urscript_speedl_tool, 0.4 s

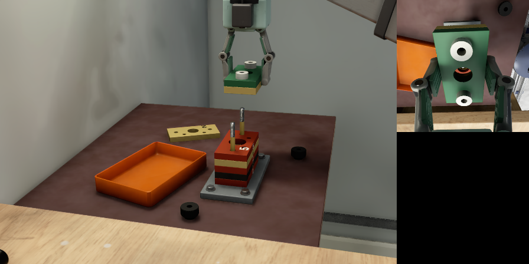R 77 233 859, 0 100 0, 96 0 -29, 53. Base. Camera 399, -1 36 93, 100 3 0

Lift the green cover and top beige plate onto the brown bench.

speedl(in_tool([0.148, 0.004, 0.157, 0.00, 0.00, 0.00]), a=5)
rq_move(150)
set_base([0.000, 0.000, 0.000])
